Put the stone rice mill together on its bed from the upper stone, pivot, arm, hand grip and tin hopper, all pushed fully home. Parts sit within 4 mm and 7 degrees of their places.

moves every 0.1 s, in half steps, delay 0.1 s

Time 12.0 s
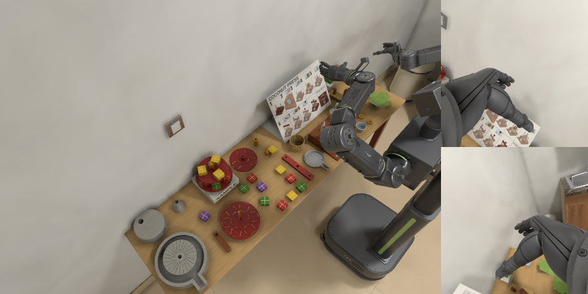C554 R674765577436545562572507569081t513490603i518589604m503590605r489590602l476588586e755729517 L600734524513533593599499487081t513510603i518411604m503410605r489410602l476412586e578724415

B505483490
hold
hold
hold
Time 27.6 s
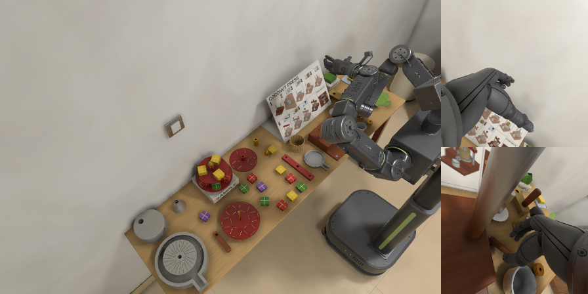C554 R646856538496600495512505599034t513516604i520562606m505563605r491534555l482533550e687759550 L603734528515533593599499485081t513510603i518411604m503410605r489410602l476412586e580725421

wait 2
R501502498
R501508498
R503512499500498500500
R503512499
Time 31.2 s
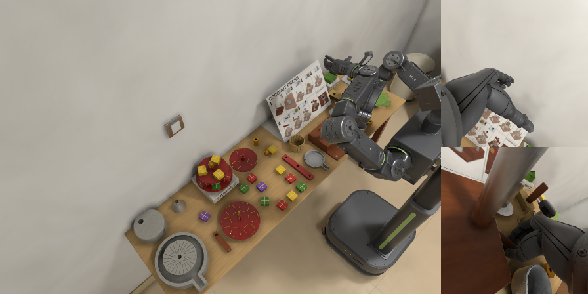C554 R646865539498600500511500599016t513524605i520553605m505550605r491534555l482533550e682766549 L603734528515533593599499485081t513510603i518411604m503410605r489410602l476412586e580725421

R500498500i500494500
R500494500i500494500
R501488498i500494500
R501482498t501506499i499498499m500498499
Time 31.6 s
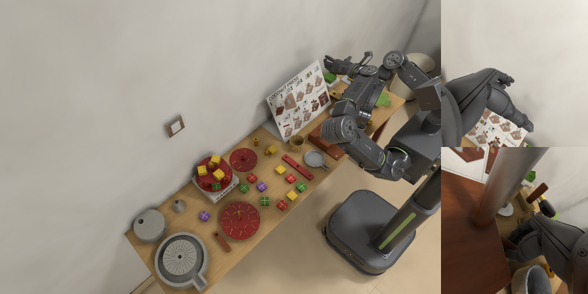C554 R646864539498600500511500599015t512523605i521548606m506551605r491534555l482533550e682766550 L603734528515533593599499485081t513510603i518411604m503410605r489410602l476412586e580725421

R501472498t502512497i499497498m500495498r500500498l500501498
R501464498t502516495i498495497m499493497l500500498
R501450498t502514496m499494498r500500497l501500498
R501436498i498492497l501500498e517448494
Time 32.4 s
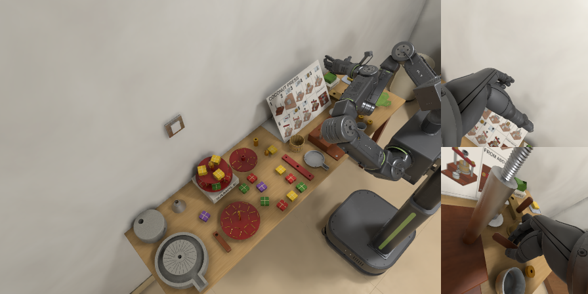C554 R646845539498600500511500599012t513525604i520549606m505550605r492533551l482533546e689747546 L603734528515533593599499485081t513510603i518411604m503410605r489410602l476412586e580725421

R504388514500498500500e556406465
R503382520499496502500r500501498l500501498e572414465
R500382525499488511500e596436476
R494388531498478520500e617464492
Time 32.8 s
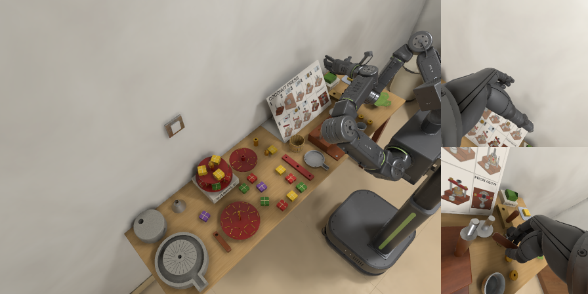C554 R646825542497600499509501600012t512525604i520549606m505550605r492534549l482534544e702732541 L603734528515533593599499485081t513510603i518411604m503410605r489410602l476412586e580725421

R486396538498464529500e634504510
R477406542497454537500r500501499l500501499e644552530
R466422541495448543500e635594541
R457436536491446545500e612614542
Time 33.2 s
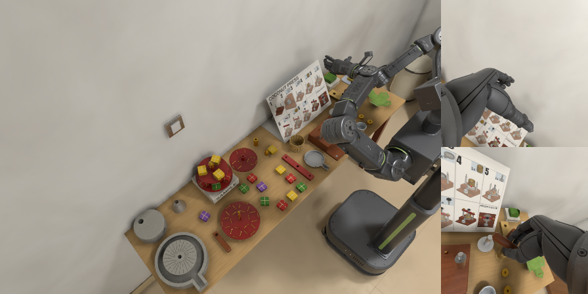C554 R642806548479598494486503599012t512525604i520549606m505550605r492535548l482535543e727738545 L603734528515533593599499485081t513510603i518411604m503410605r489410602l476412586e580725421

R448454531486446545500e578606532
R442466522482446545500t500513496m499493497r500501499
R440476517481448542500
R443482512481454538500
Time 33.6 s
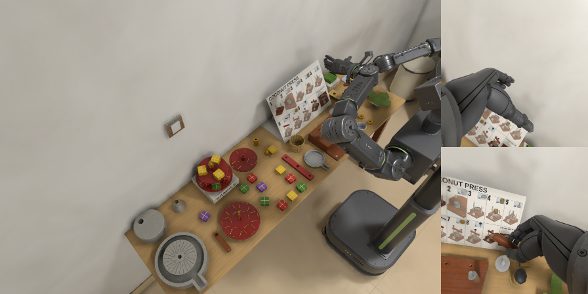C554 R632798553459588474453503588011t512525604i520549605m505550605r492536547l482535542e737753549 L603734529515533593599499485081t513510603i518411604m503410605r489410602l476412586e580725421

R457488508486466529500
R469492506491478520500
R483498502494488510500
R492500498497494505500
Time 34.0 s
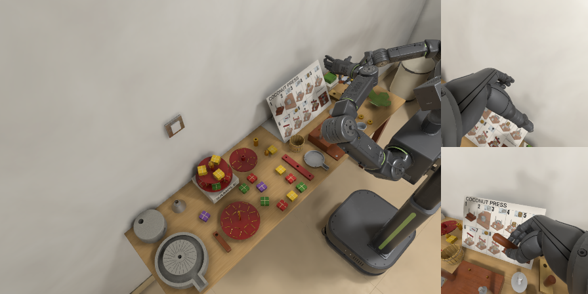C554 R625795555452578459435501576011t512525604i520548605m505550605r492536547l482535542e736757551 L603734528515533593599499485081t513510603i518411604m503410605r489410602l476412586e580725421

hold
hold
hold
hold
hold
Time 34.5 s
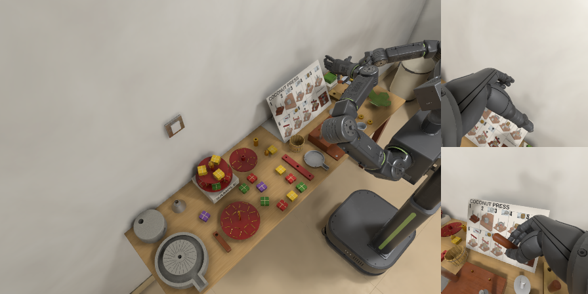C554 R624795554452577457434501575011t512525604i520548605m505550605r492536547l482535542e736757551 L603734528515533593599499485081t513510603i518411604m503410605r489410602l476412586e580725421

B500502500
B500507500
B500512500
B500517500
B500522500
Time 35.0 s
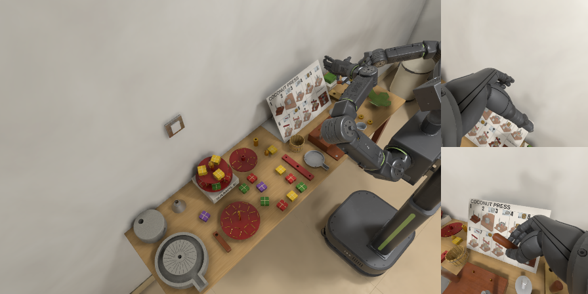C554 R622795552452577457434501575011t512525604i520548605m505550605r492536547l482535542e732757548 L601734526514533593599499485081t513510603i518411604m503410605r489410602l476412586e577725418

B501526500
B501530500
B500535500
B500540500
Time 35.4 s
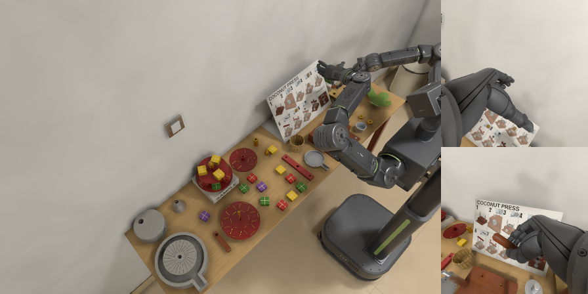C554 R612795544452577457434501575011t512525604i520548605m505550605r492536547l482535542e722757539 L591734518514533593599499485081t513510603i518411604m503410605r489410602l476412586e567725409

B501544500
B501547499
B500551499
R501498498 B500554500
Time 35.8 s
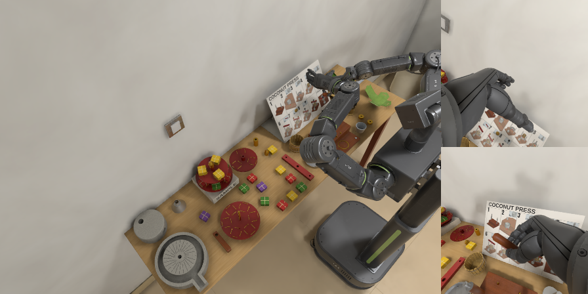C554 R597795531452577457434501575011t512525604i520548605m505550605r492536547l482535542e707757526 L576734505515533593599499485081t513510603i518411604m503410605r489410602l476412586e551725396

B501557500
B501561500
B501564500
B501566500
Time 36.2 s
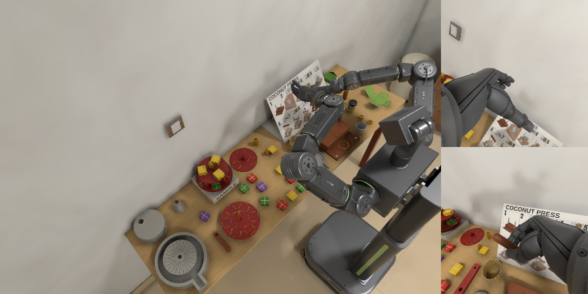C554 R578795515452577457434501575011t512525604i520548605m505550605r492536547l482535542e687757508 L557734489515533593599499485081t513510603i518411604m503410605r489410602l476412586e531725379

B501567500
B500569500
B500571499
B501573499
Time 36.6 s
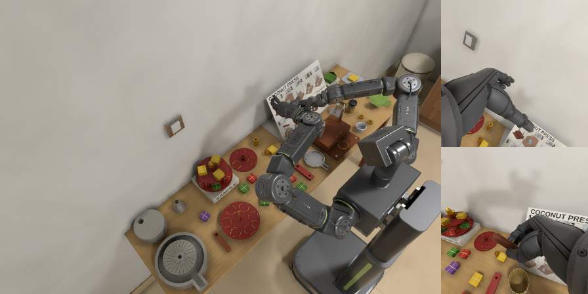C554 R556795495452577457434501575011t512525604i520548605m505550605r492536547l482535542e665757488 L534734469515533593599499485081t513510603i518411604m503410605r489410602l476412586e508725359

B501574500
B501574500
B501574500
B501574500
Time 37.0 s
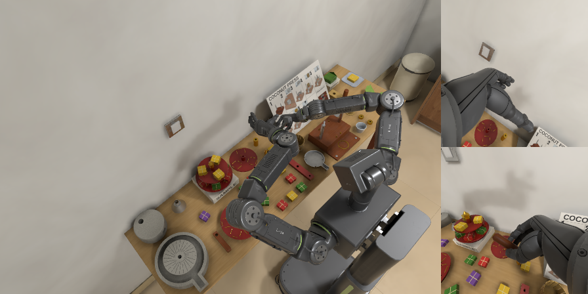C554 R531795474452577458434501575011t512525604i520548605m505550605r492536547l482535542e640757467 L509734447515533593599499485081t513510603i518411604m503410605r489410602l476412586e483725338

B501574500
B501573499
B501572499
B501570500
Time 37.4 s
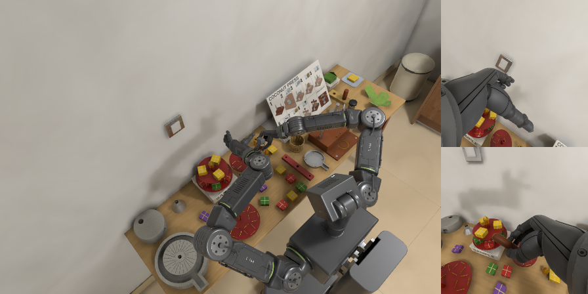C554 R507795452452577458434501576011t512525604i520548605m505550605r492536547l482535542e616757446 L485734426515533593599499484081t513510603i518411604m503410605r489410602l476412586e459725317

Rt500512497i499493498m500492496 B501569500
B501567500
B500565500
B500562500
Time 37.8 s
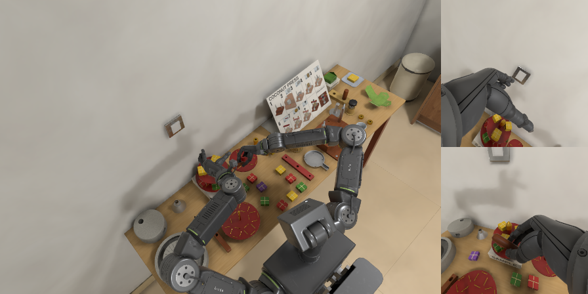C554 R484795433452577458434501576012t511524604i520548606m505549605r492536547l482535542e593757426 L462734407515533593599499485081t513510603i518411604m503410605r489410602l476412586e437725298

B501559500
B501556500
B501553499
Rt502514496m500494497 B501550499
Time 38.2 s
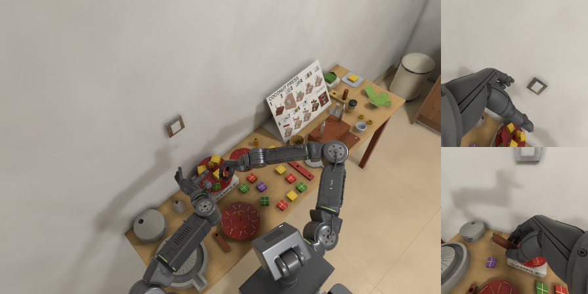C554 R464795416452577458434501576012t511524604i520548606m505549605r492536547l482535542e574757410 L443734390515533593599499484081t513510603i518411604m503410605r489410602l476412586e418725281

B501546500
B500541500
B500537500
B500533500
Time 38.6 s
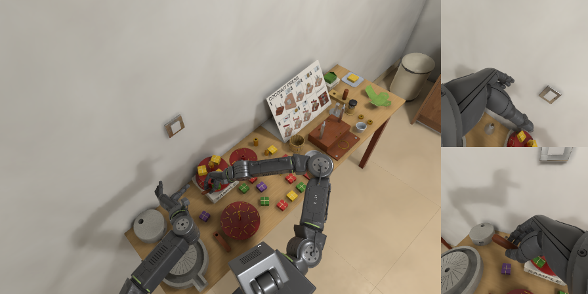C554 R449795403452577458435501576012t511524604i520548606m505549605r492536547l482535542e560757398 L428734377515533593599499484081t513510603i518411604m503410605r489410602l476412586e403725269

B500529500
B500524500
B501520500
B501515500
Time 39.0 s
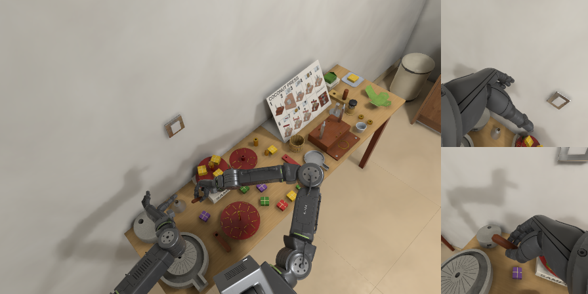C554 R440795395452577458435501576012t511524604i520548606m505549605r492536547l482535542e552757391 L419734369515533593599499484081t513510603i518411604m503410605r489410602l476412586e395725262

B500510500
hold
hold
hold
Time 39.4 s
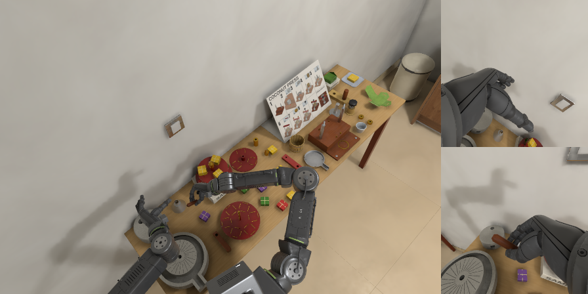C554 R437795393452577458435501576012t511524604i520548606m505549605r492536547l482535542e550757389 L416734367515533593599499484081t513510603i518411604m503410605r489410602l476412586e393725260

hold
hold
hold
hold
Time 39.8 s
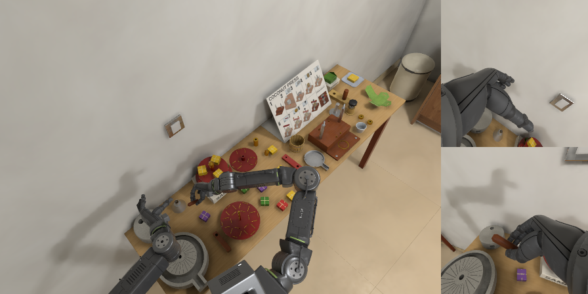C554 R438795394452577458435501576012t511524604i520548606m505549605r492536547l482535542e550757389 L417734368515533593599499484081t513510603i518411604m503410605r489410602l476412586e393725260

hold
hold
L501500498501500498500
L504508497498502492500
L510520499495506479500
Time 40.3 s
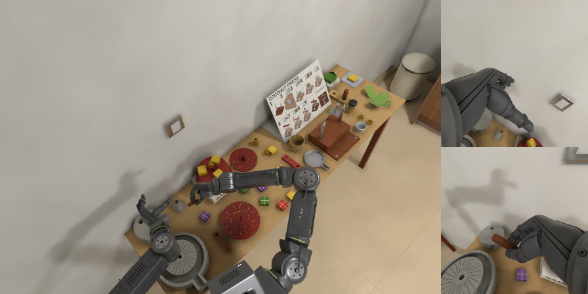C554 R438795394452577458435501576012t511524604i520548606m505549605r492536547l482535542e550757389 L417734368515533593599498484081t513510603i518411604m503410605r489410602l476412586e393725261

L518534501493510462500
L530546500491514445500e477526505
L539556499489518428500e473534503
L551556494486520410500e467542502
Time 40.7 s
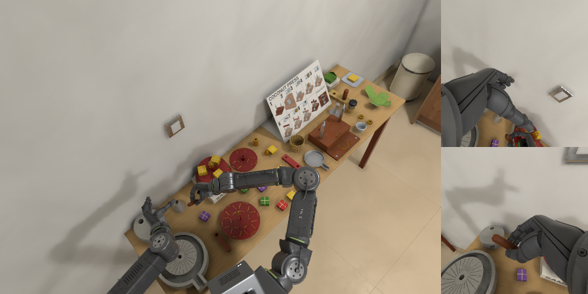C554 R438795394452577458435501576012t511524604i520548606m505549605r492536547l482535542e550757389 L421741368530531590594472479081t513510603i518411604m503410605r489410602l476412586e389729261

L561552488484520393500e461554504
L567538482482518376500e458562502
L569518478480514361500e456570501
L560492474478510349500e456578497
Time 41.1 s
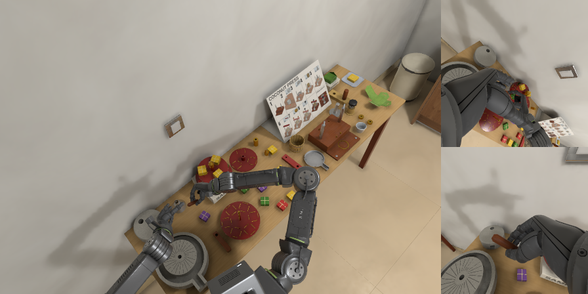C554 R438795393452577458435501576012t511524604i520548606m505549605r492536547l482535542e550757389 L433749366554510583552418476081t513510603i518411604m503410605r489410602l476412586e382739262

L542466473473504337500e456584492
L513446475470500326500e459590487
L477430480466494317500e462596482
L434428487462488312500e468598475
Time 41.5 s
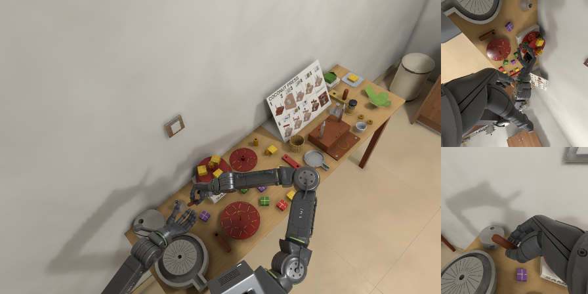C554 R438795393452577458435501576012t511524604i520548606m505549605r492536547l482535542e550757389 L439742363543469585454411491081t513510603i518411604m503410605r489410602l476412586e375753259

L394438494458484310500e473596469
L356462501454480310500
L329496504450478313500
L316534502448476316500
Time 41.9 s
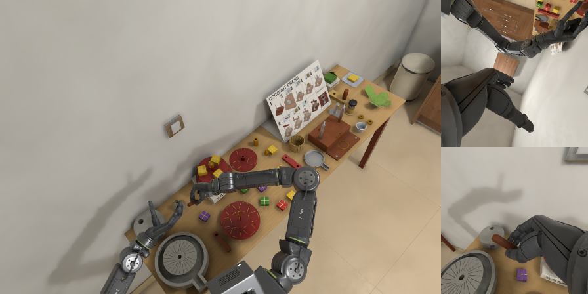C554 R438795393452577458435501576012t511524604i520548606m505549605r492536547l482535542e550757389 L418732363492474596400507494081t513510603i518411604m503410605r489410602l476412586e371769252

L320572495446474320500e497578451
L334606486446474329500e501576453
L358632477445474338500e505568450
L386648467446474349500e508556452
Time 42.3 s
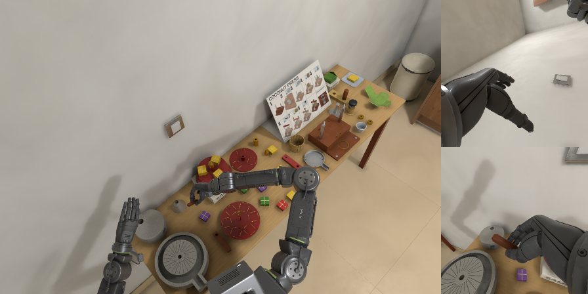C554 R438795393452577458435501576012t511524604i520548606m505549605r492536547l482535542e550757389 L385748362477529593462585464081t513510603i518411604m503410605r489410602l476412586e371782243

L415650456446476361500e511546451
L444644449448478375500e511536451
L469632444451482389500e511528458
Rt503514496m500495498 L489612446455484403500e510520465
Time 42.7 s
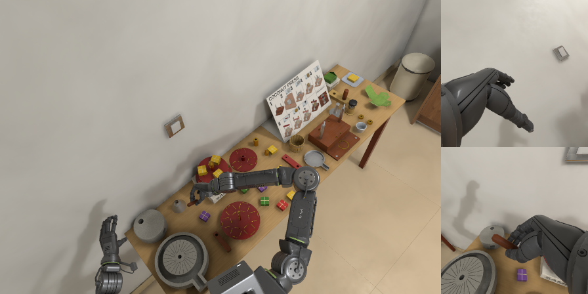C554 R438795393452577458435501576012t511524604i520548606m505549605r492536547l482535542e550757389 L371776353508566575540567437081t513510603i518411604m503410605r489410602l476412586e373789234

L501592448460486419500e509516471
L509572455468490434500e508512477
L512554461475494450500e506506481
L511536472481496464500e504504489
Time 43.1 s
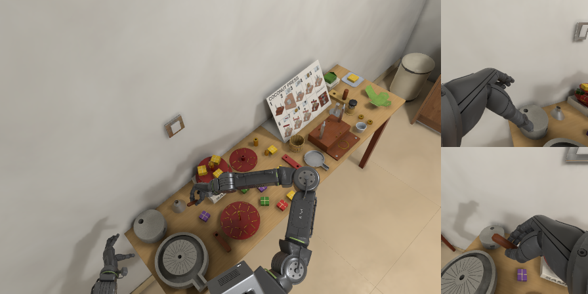C554 R438795393452577458435501576012t512525604i520548606m505549605r492536547l482535542e550757389 L372792344537570561569523431081t513510603i518411604m503410605r489410602l476412586e375792229

L508520482488498480500
hold
hold
L503498499500500500500
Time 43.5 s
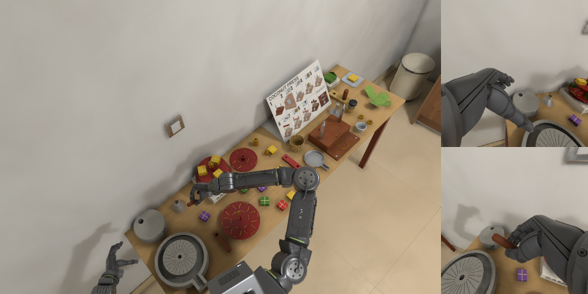C554 R438795393452577458435501576012t512525604i520548606m505549605r492536547l482535542e550757389 L374796341546569557572509431081t513510603i518411604m503410605r489410602l476412586e375792228

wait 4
Rt501514496
L504498497
hold
hold
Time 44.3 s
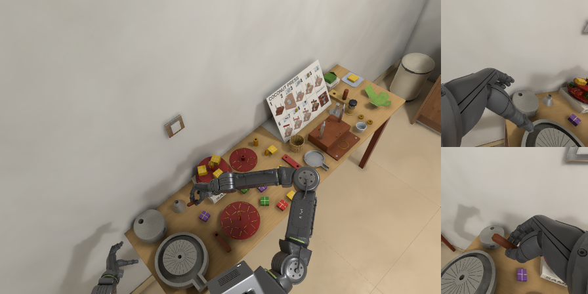C554 R438795393452577458435501576012t512525604i520548606m505549605r492536547l482535542e550757389 L374796341546569557572509431081t513510603i518411604m503410605r489410602l476412586e375792228

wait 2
Lr500502500
Li501500500m501500500r500521501l501508504
Li502500500r501546487l503534504
Lm502500500r502549465l506552486
Lr502532455l505543464
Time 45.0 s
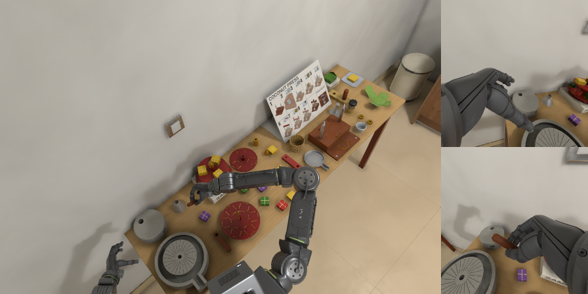C554 R438795393452577458435501576012t512525604i520548606m505549605r492536547l482535542e550757389 L374796341546569557572509431081t513510603i519411604m504410605r490447596l478436592e375792228

Ll503520464
Ll500502481
Lr500500496l500500494
R499500497 L504498500t500497501i500506501m500503500l500499496
